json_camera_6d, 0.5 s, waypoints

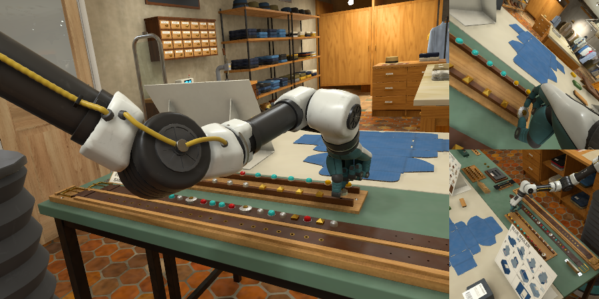R 248 93 728, 10 96 27, 51 -29 81, 12, tips 17 27 107, 18 65 109, 6 44 66, -9 41 58, -21 40 53. Base. Camera 343, -10 -96 -27
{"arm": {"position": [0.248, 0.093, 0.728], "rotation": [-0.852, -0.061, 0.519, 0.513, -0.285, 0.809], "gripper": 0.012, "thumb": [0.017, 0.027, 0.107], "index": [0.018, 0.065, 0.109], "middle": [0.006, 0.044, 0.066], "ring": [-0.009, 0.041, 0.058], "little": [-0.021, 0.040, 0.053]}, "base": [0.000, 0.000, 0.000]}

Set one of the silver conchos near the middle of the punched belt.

{"arm": {"position": [0.186, 0.093, 0.699], "rotation": [-0.853, -0.060, 0.519, 0.513, -0.285, 0.810], "gripper": 0.000, "thumb": [0.017, 0.031, 0.105], "index": [0.019, 0.058, 0.106], "middle": [0.006, 0.044, 0.063], "ring": [-0.010, 0.043, 0.056], "little": [-0.021, 0.041, 0.051]}, "base": [0.000, 0.000, 0.000]}
